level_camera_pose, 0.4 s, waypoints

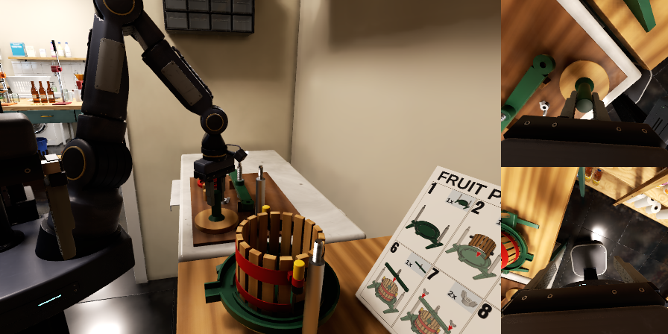R -218 157 189, 0 100 0, -76 0 -65, 110. L -94 349 725, 0 100 0, -64 0 -77, 27. Base. Camera 436, 0 33 94, 100 -1 0
R446539297500600500424500435110 L477587431500600500436500423027 B500500500

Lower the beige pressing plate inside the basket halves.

L477580431500600500436500423000
